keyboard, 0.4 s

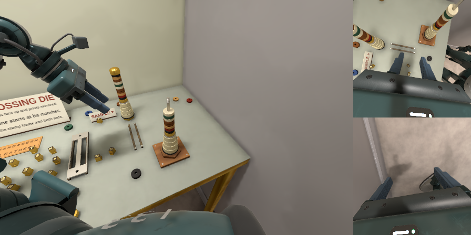R 325 956 -276, -3 98 -19, -83 -13 -54, 110. L -209 244 330, 47 86 20, 38 0 -92, 42. Base. Head 21 42. Camera 1275, 0 67 74, 100 0 0

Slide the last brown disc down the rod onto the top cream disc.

L> a77 f27 w40 q15
